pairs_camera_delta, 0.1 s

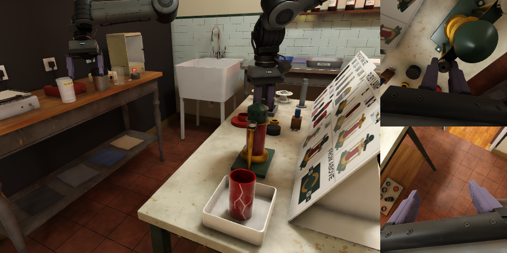R -381 -195 884, 15 97 -18, -98 12 -18, 94. L 224 -65 742, 4 91 41, -100 6 -4, 24. Base. Camera 415, -4 -91 -40

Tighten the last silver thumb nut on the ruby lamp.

R: position x=+0 y=+0 z=+0 | L: position x=-1 y=+0 z=+0 rotation rx=+1.1 ry=+24.9 rz=+11.0 grip=-5 | base forward=+0 left=+0 turn_left=+0.0
